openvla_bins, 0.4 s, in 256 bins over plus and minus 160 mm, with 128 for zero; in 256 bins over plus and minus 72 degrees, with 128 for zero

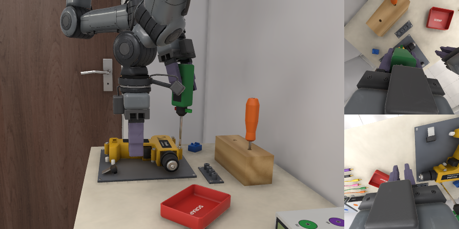R -77 73 691, -2 98 19, -18 -19 96, 18. L 31 -69 830, 22 98 -2, -63 12 -76, 46. Base. Camera 297, 2 -98 -19

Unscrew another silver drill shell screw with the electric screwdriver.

128 128 128 128 128 128 49 128 128 128 128 128 128 100 128 128 128
